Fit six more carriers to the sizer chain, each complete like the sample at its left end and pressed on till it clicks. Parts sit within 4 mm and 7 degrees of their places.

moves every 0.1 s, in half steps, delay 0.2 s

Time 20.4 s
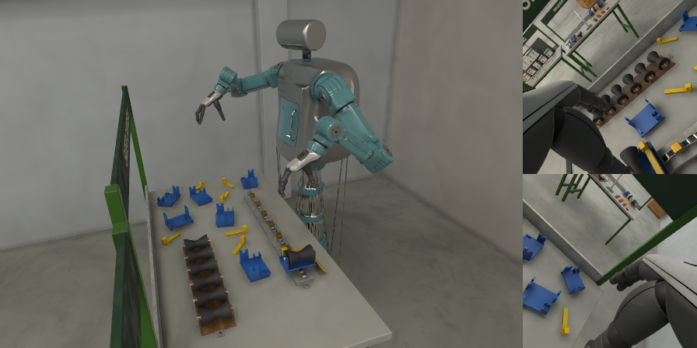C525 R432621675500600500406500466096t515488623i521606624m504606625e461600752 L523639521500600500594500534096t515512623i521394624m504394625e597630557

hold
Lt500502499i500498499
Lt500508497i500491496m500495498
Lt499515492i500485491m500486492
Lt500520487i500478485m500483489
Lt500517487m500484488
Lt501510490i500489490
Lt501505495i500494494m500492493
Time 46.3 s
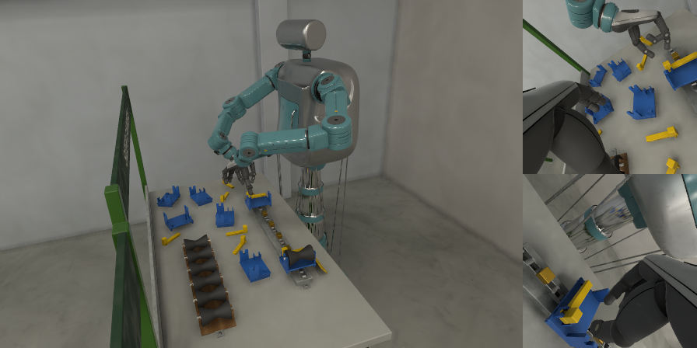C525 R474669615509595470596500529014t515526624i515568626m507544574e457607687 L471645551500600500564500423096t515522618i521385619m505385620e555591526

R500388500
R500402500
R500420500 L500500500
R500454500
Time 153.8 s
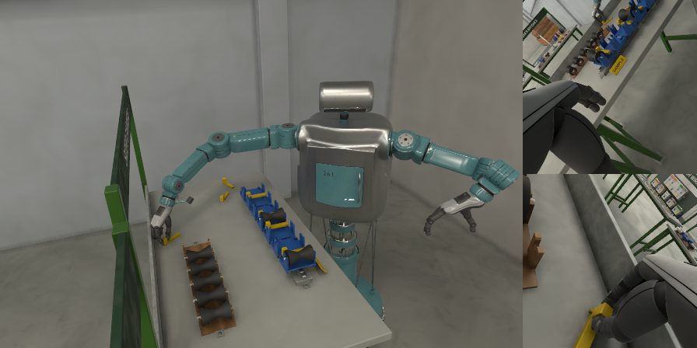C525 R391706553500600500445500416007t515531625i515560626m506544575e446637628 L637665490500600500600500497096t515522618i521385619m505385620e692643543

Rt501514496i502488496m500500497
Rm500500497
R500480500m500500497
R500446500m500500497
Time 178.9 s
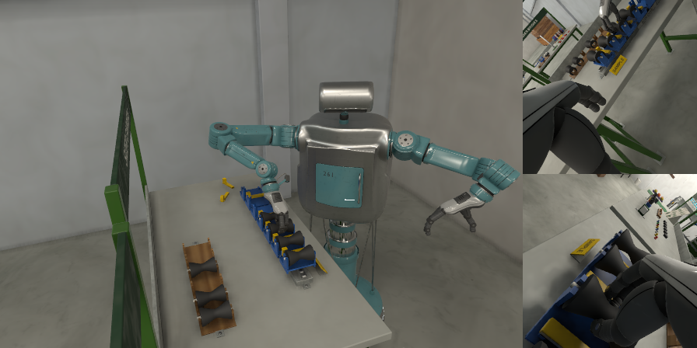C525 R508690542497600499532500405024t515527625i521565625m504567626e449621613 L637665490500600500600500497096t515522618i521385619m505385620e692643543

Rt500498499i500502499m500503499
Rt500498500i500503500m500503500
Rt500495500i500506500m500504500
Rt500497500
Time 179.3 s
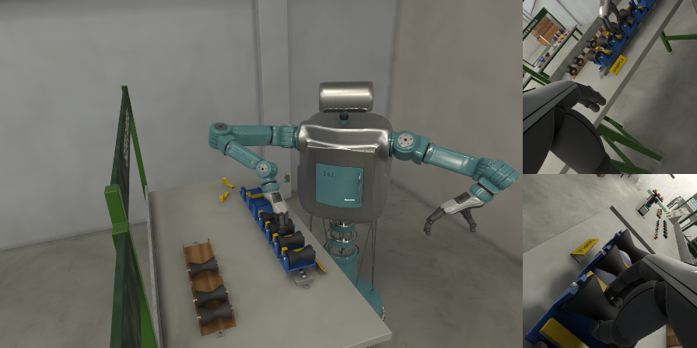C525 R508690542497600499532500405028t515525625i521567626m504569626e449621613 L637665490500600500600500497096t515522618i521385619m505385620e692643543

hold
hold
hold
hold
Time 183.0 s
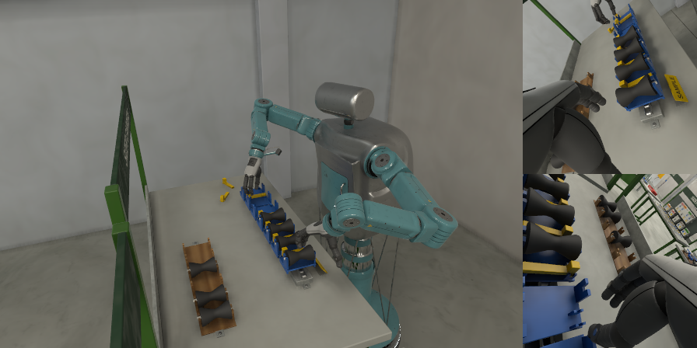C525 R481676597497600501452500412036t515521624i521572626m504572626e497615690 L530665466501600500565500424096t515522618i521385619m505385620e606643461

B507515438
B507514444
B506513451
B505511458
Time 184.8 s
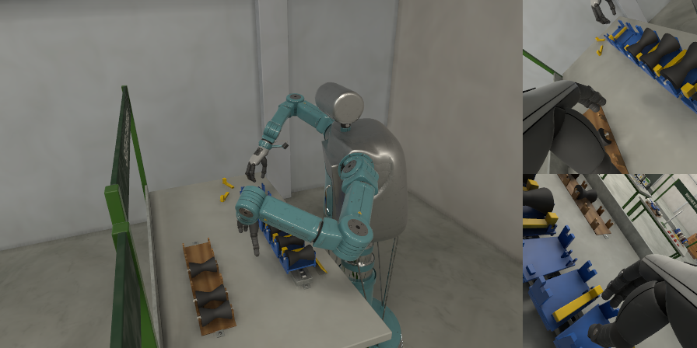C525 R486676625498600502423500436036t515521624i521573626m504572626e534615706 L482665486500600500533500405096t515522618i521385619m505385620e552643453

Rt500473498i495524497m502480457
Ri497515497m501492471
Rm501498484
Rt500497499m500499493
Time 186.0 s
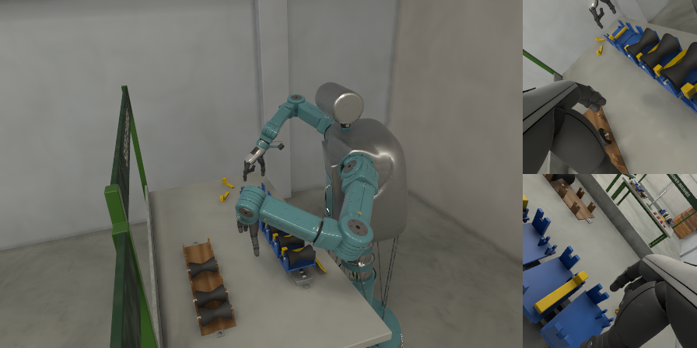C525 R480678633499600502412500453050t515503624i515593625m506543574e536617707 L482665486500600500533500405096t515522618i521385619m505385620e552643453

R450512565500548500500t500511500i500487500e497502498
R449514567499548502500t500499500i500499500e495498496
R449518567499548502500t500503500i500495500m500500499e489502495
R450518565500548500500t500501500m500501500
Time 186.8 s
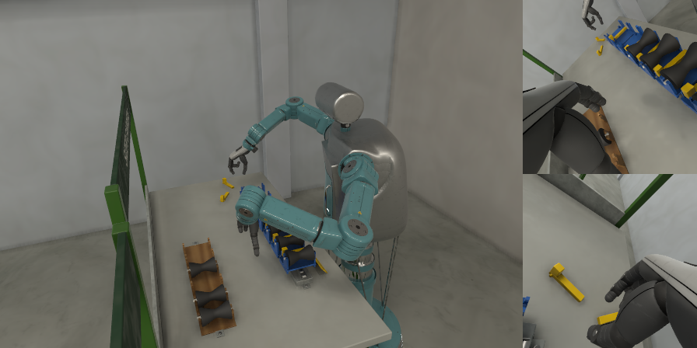C525 R459684661501600501402501520023t515520625i515573625m506544574e534620707 L482665486500600500533500405096t515522618i521385619m505385620e552643453

R450520565499548502500t500503500i500497500m500500499
R453520565500546500500t501508499i501493499m500500498e467506474
R454518563502544501500t500502500i500499500m500500501e467504471
R456518557502542501500t500499500i500501500m500500501
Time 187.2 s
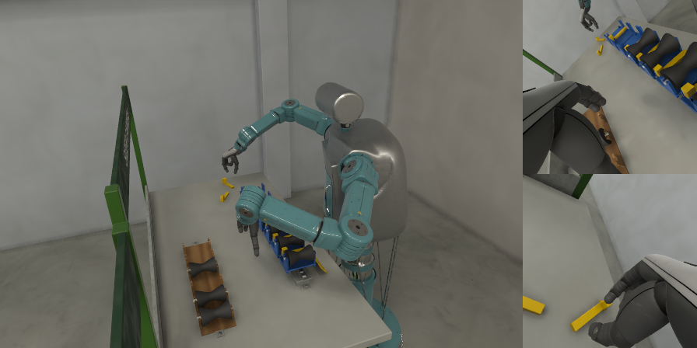C525 R449688674500600500415500552019t515523624i515570625m506543574e528622703 L482665486500600500533500405096t515522618i521385619m505385620e552643453

R462516549500536503500i499504501
R474512536499526502500
R487504518500514500500
R496500505
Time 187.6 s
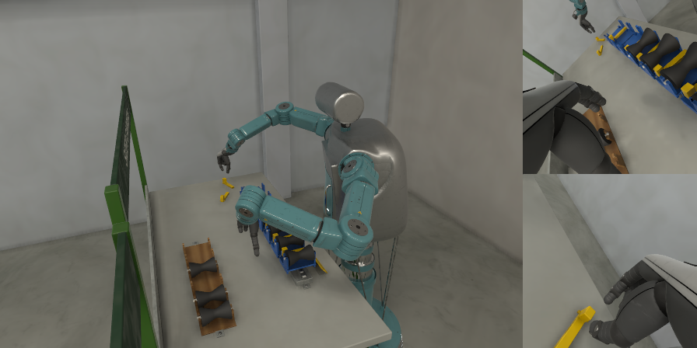C525 R439692687500600500436500577018t515524624i515570625m506543574e521624696 L482665486500600500533500406096t515522618i521385619m505385620e552643453

R500498500502500501500
R500500500
hold
R500504500
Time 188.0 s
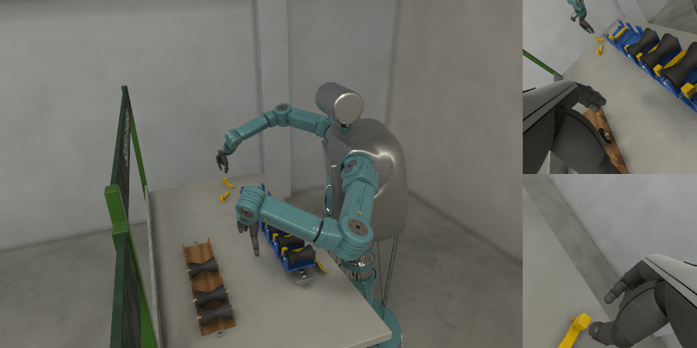C525 R438692689500600500439500579018t515524624i515570626m506543574e520625695 L482665486500600500533500405096t515522618i521385619m505385620e552643453

R498526499
R498552499t500502500i500497500
R500556500t500505500i500494500
R500544500
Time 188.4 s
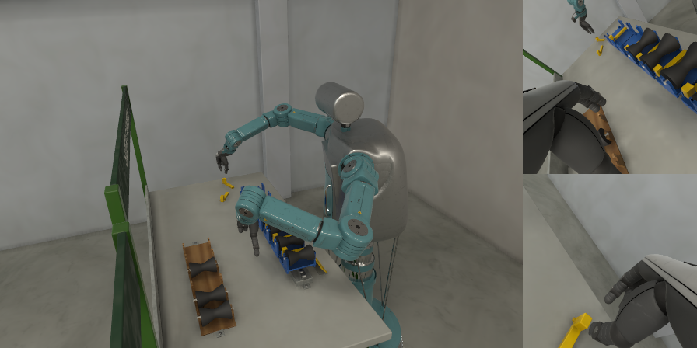C525 R438694689500600500439500579018t515524624i515570626m506543574e520626695 L482665486500600500533500405096t515522618i521385619m505385620e552643453

R500532500t500504500i500494500e495508494
R500528500t500504500i501494500
R500516500t500504500i501494500
R500506500i501494500
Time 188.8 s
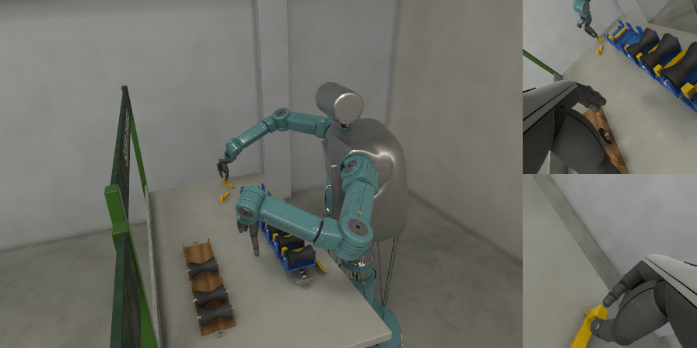C525 R438704689500600500439500579011t515528624i515565626m506543574e518630694 L482665486500600500533500405096t515522618i521385619m505385620e552643453

Rt500499500i500498499
Rt500504499i500494498m500500499
Rt501510497i501490496m500500497
Rt501514496i502488496
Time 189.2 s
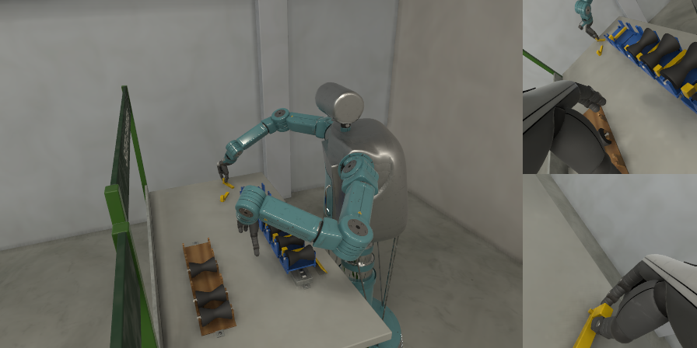C525 R438706689500600500439500579007t515530625i516560626m506543574e518631693 L482665486500600500533500405096t515522618i521385619m505385620e552643453

Rm500500497
Rt501513496i502488496m500500497
Rm500500497
R501486498500498500500m500500497
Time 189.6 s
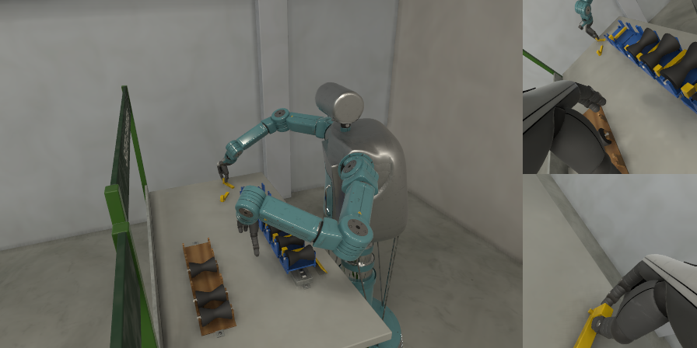C525 R438706689500600500439500579005t515531624i516559625m506544571e518631693 L482665486500600500533500405096t515522618i521385619m505385620e552643453

R504456491499494502500m500500497
R513436475496482502500
R530440452495466504500m500500497
R539450437494456505500
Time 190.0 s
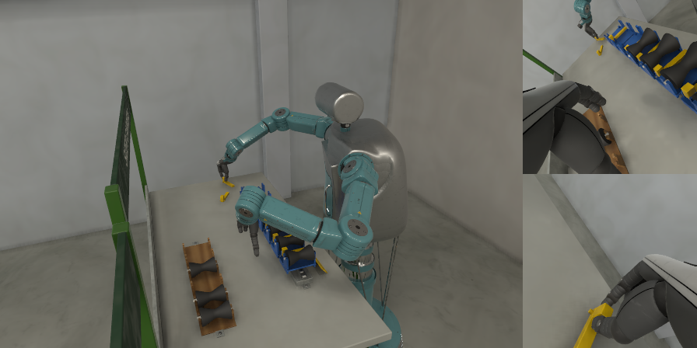C525 R438703688499600500437500578005t515531624i516559625m506544568e519629694 L482665486500600500533500405096t515522618i521385619m505385620e552643453

R542456429491450506500m500500497e548476540
R541458426491448506500
R542458424489448505500
R541458426488448503500m500501499
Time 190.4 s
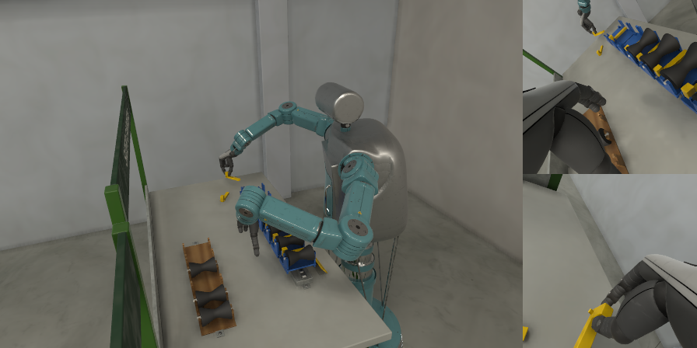C525 R445691676496600495418500557005t515531624i516559625m506544565e528623702 L482665486500600500533500405096t515522618i521385619m505385620e552643453

R541456426488450503500
R541460426489448502500
R542466424488446499500e517490510
R541476423487446498500e508490506
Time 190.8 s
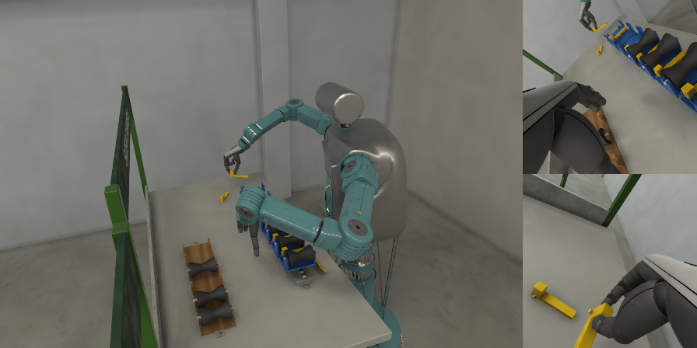C525 R455681658496599485402499518006t515531624i516559625m507545563e536621708 L482665486500600500533500405096t515522618i521385619m505385620e552643453

R540488425487448498500
R535508434490454497500
R524534453491468499500
R514544473494482498500
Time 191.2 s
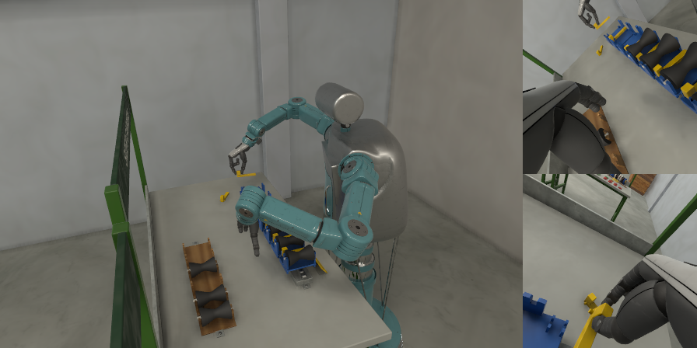C525 R463677644503598478401500485006t515531624i516559625m507545563e537620709 L482665486500600500533500405096t515522618i521385619m505385620e551643453

R507530490
R501510498500498500500
hold
hold
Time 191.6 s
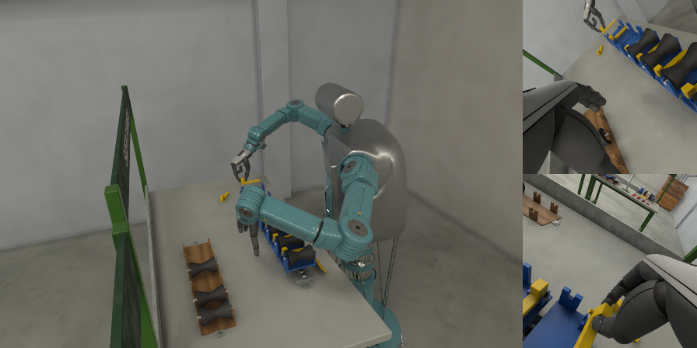C525 R467683637508597475405500469006t515531624i516559625m507545563e536623708 L482665486500600500533500405096t515522618i521385619m505385620e551643453

R500508500497502500500
R500516500
R502516501497502500500
R499512502
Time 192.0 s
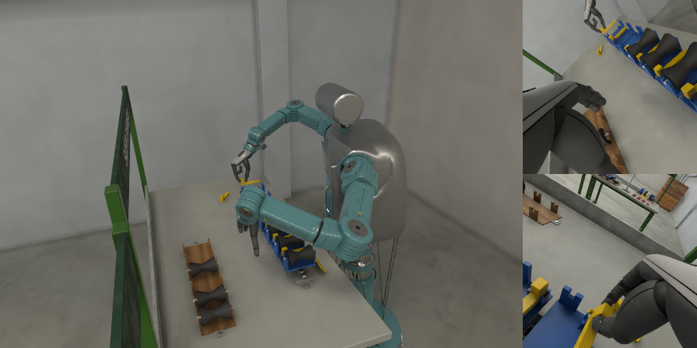C525 R466684637507596475405499469006t515531624i516559625m507545563e536624708 L482665486500600500533500405096t515522618i521385619m505385620e552643453

R499508502
R499506502
R500504503
R499502504503500500500
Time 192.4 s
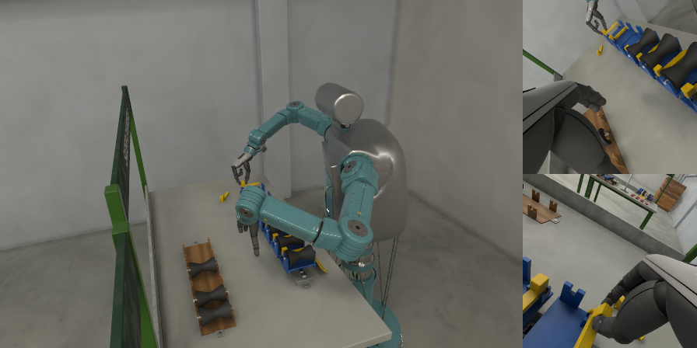C525 R466687637507596473405499470006t515531624i516559625m507545563e536625709 L482665486500600500533500405096t515522618i521385619m505385620e552643453

R500504500512500504500
R503506492521500508500
R504508488529500508500e476482482
R504508488530500509500
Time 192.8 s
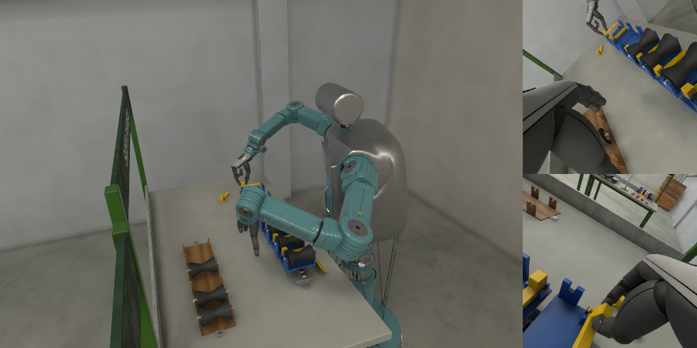C525 R466688638506597477405499470006t516531624i516559625m507545563e535625708 L482665486500600500533500405096t515522618i521385619m505385620e552643453

R501510491524500508500
R500510493514500505500
R501506498506500502500
hold
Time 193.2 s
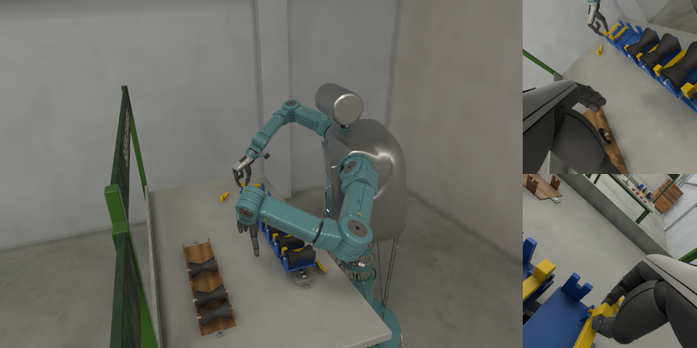C525 R467689636500600496405499470006t516531624i516559625m507545563e530623704 L482665486500600500533500405096t515522618i521385619m505385620e551643453

R500500500
hold
hold
Rt501506498i501494498
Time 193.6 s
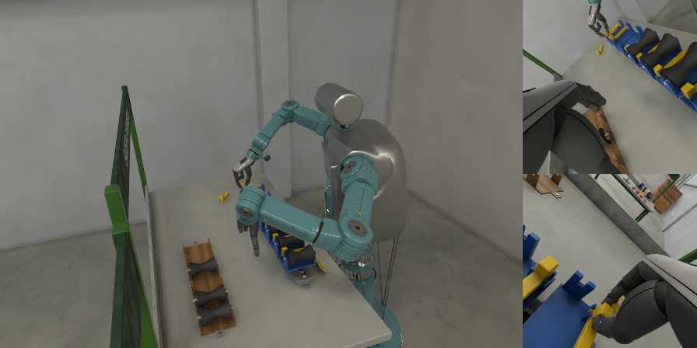C525 R467690636499600498405499470006t515531624i516559625m507545563e529623704 L482665486500600500533500405096t515522618i521385619m505385620e551643453

Rt500501500i500499500
Rt500499500i500501500
Rt500499500i500502500
Rt500498500i500502500
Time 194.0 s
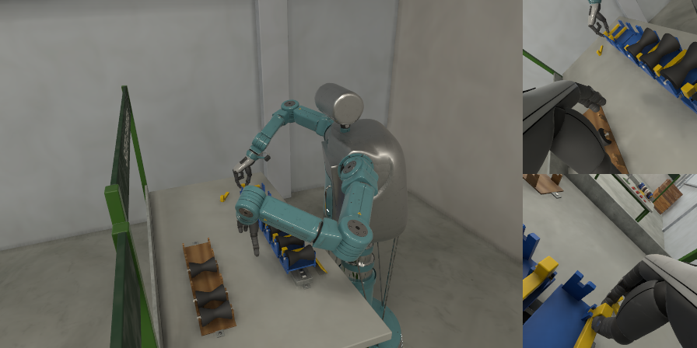C525 R467690636499600498405499470007t516531624i516559625m507545563e529623704 L482665486500600500533500405096t515522618i521385619m505385620e551643453

Rt500497500i500503500
Rt500495500i499506500m500498503
Rt500497500m500498505
Rt500499500m500499507
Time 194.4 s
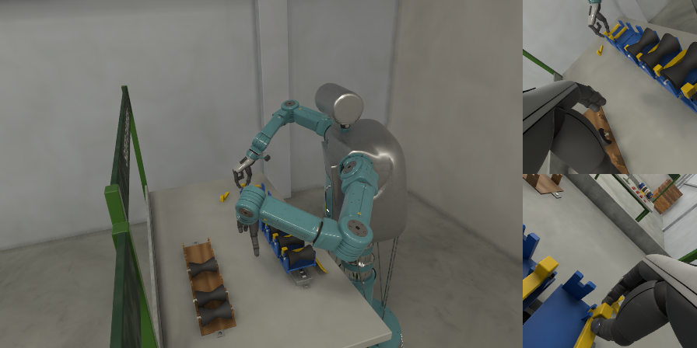C525 R467690636499600498405499470012t515527624i516564625m507544563e529623704 L482665486500600500533500405096t515522618i521385619m505385620e551643453

hold
Rm500500503
Rm500500502
Rm500500502
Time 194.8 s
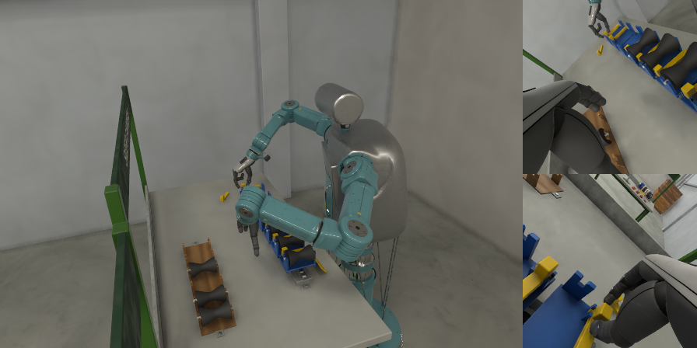C525 R467690636499600498405499470015t515526624i515568625m507543571e529623704 L482665486500600500533500405096t515522618i521385619m505385620e551643453

Rm500500502
Rm500500502
R500496500t500497500i500503500m500500502
R500470500
R494444501500494500500t500498500i500502500m500501502
R480448503500478500500
R466470505501460498500
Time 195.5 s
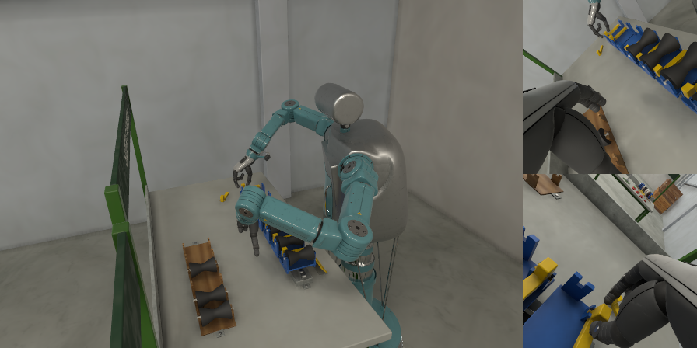C525 R467688636499600498405499470017t515524624i515570625m507543573e529622704 L482665486500600500533500405096t515522618i521385619m505385620e551643453

R456488506501450498500
R452496505502448501500e478498482
R451502506502448501500e474514481
R453508508502446501500e466528475
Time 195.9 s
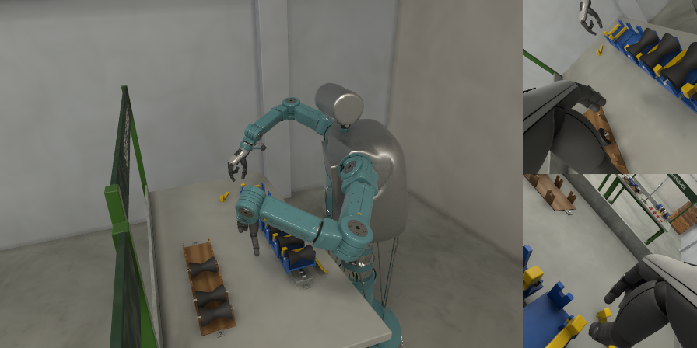C525 R461681637501600499415500448019t515523624i515570626m507544574e529619703 L482665486500600500533500405096t515522618i521385619m505385620e551643453

R454524506500446500500e461540469
R455532504500448500500
R459540505502450501500
R459540505502454501500
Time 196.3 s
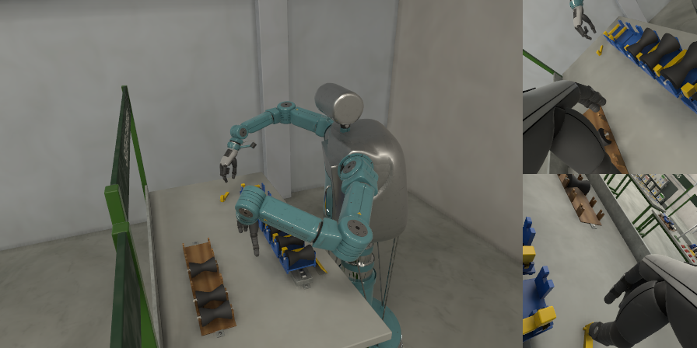C525 R451682638501600499440500420019t515523624i515570626m507544574e522624698 L482665486500600500533500405096t515522618i521385619m505385620e552643453

R462536505500458503500
R469528505500466503500
R482516504502480501500
R493506503
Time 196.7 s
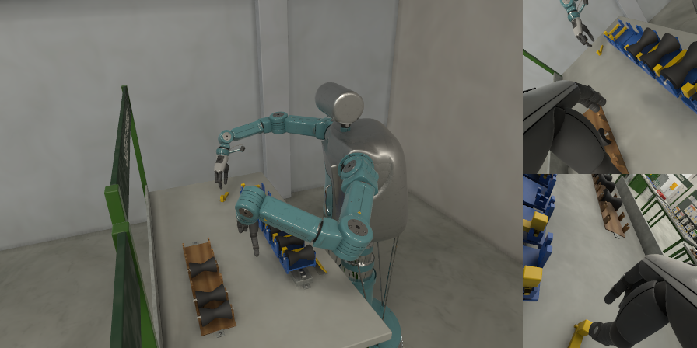C525 R443690639501600500469500405019t515523624i515570626m507544574e513633687 L482665486500600500533500406096t515522618i521385619m505385620e552643453

hold
hold
R500530500
R500556500499500502500t500503500i500497500
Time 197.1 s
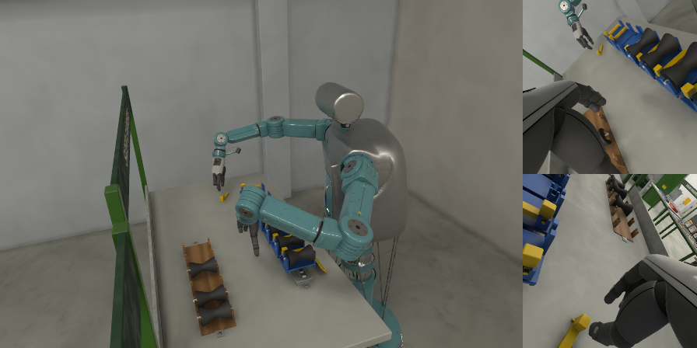C525 R440693639500600500478500402019t515523624i515570626m507544574e510636682 L482665486500600500533500405096t515522618i521385619m505385620e552643453

R500558500t500505500i500494500
R499542502
R500532500t500504500i500494500
R500526500t500504500i501494500e497506493
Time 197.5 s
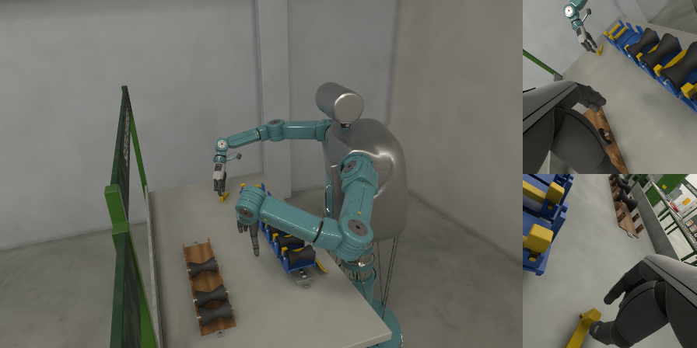C525 R440702639500600500478500402014t515526624i515567626m507544574e510641681 L482665486500600500533500405096t515522618i521385619m505385620e552643453

R500516500i501494500
Rt500503500i501494500
Rt500499500i500498499
Rt500505499i500494498m500500499
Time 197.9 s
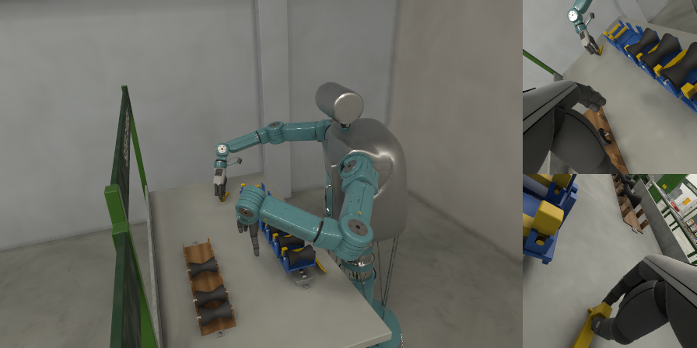C525 R440706639500600500478500402008t515530624i516561626m507544575e510642680 L482665486500600500533500406096t515522618i521385619m505385620e552643453

Rt501510497i502490496m500500497
Rt501514496i502488496
Rm500500497
Ri502488496m500500497
Rm500500497
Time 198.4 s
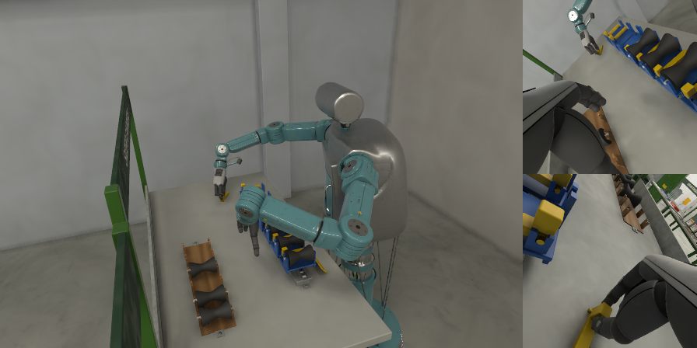C525 R440706639500600500478500403006t515531624i516559625m507544572e510642680 L482665486500600500533500405096t515522618i521385619m505385620e552643453

R501482498m500500497
R504452495501502498500m500500497
R512424487500510497500
R524410473498520496500m500500497
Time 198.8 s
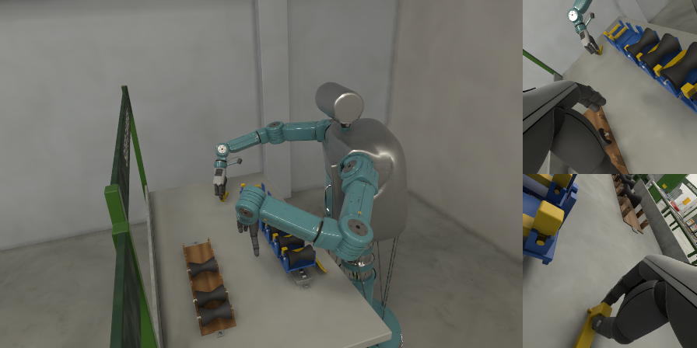C525 R441705639500600500478500403005t515531624i517559625m507544569e510642680 L482665486500600500533500405096t515522618i521385619m505385620e552643453

R535406461497526493500e522438541
R540408455496530492500i501488496m500500497e524434535
R549426446497536490500e526438529
R560454435494544488500e525444523
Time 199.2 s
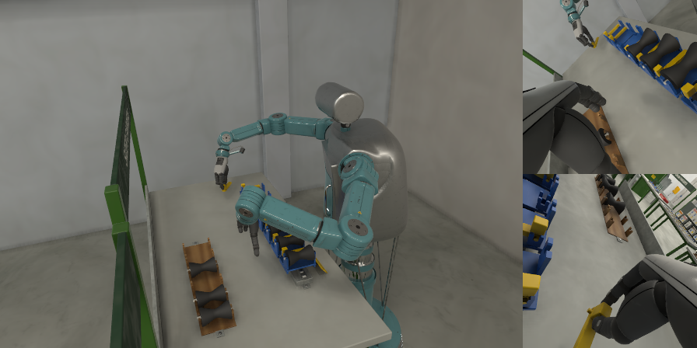C525 R445688634502600499466500406005t515531624i517559625m507544566e513631687 L482665486500600500533500405096t515522618i521385619m505385620e552643453

R568478426491550489500t502512497m500501498
R571494423491552489500
R570498424490552490500
R567500428488550489500
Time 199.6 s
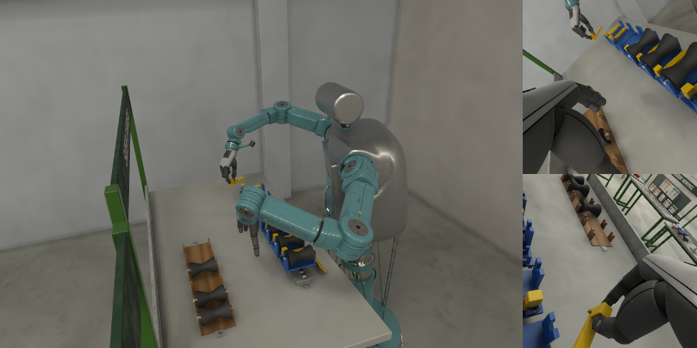C525 R457677621508600494440500420006t515531624i516559625m507544564e518619692 L482665486500600500533500406096t515522618i521385619m505385620e552643453

R565500431487548491500e494474481
R566502429489548492500e483494475
R560508435489546495500e476508472
R544528450490536497500e471522469
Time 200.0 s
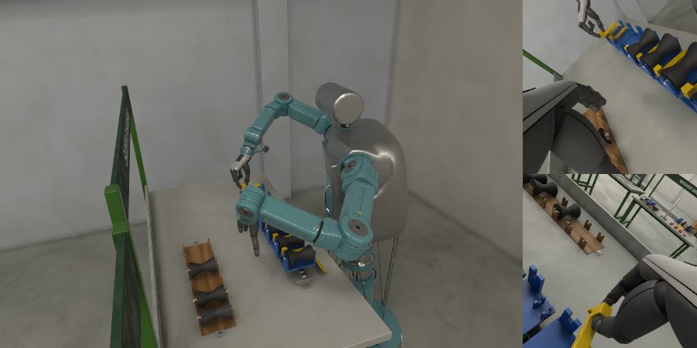C525 R471677606510598484416500446006t516531624i516559625m507545562e519609689 L482665486500600500533500405096t515522618i521385619m505385620e552643453

R524542470494522498500
R509532487497510498500
hold
hold
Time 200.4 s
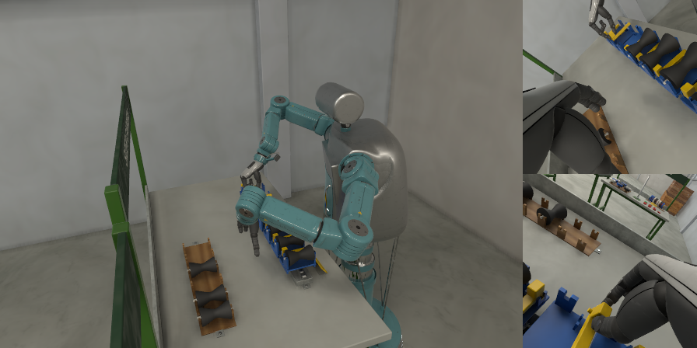C525 R480682595508597476405500468006t516531624i516559625m507545562e513613683 L482665486500600500533500405096t515522618i521385619m505385620e552643453

hold
R499500502
hold
hold
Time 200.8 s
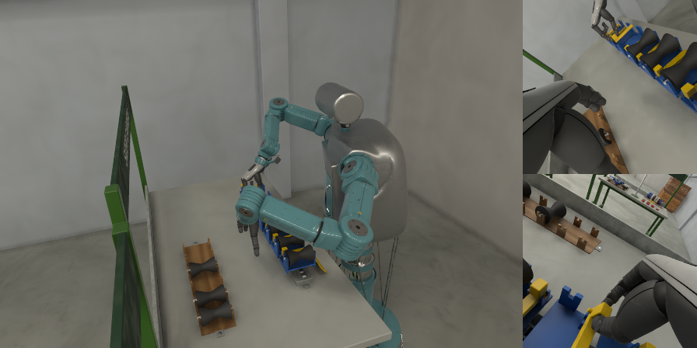C525 R481683594508596475405500470006t516531624i516559625m507545562e513614683 L482665486500600500533500405096t515522618i521385619m505385620e552643453

R499500502
hold
hold
hold
R502508501499500502500
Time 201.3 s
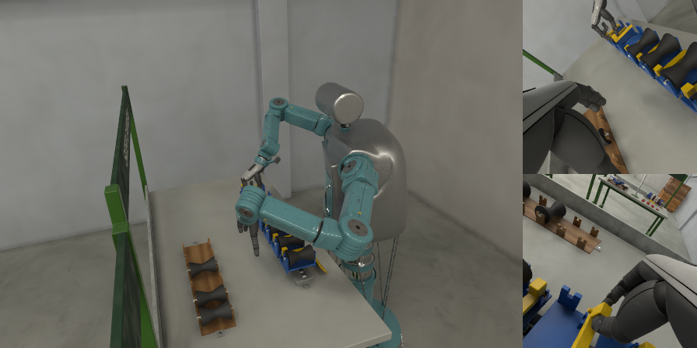C525 R481683595508596475405500470006t516531624i516559625m507545562e513614683 L482665486500600500533500405096t515522618i521385619m505385620e552643453

R502516501499498502500
R502516501
R500510500
R500508500
R499506502
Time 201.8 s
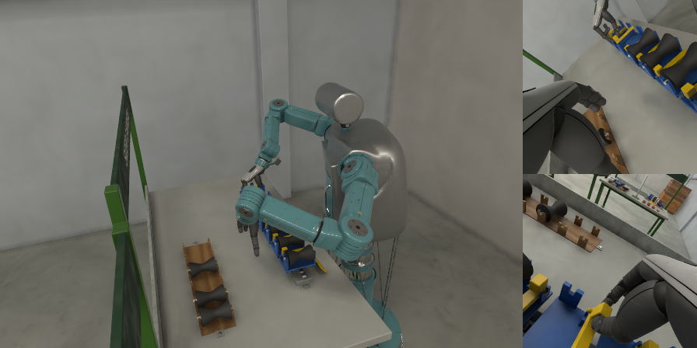C525 R481686595507596474405499469006t516531624i516559625m507545562e513616684 L482665486500600500533500405096t515522618i521385619m505385620e552643453

R498504503
R498504503502500501500
R501504498511500505500
R503506492521500508500
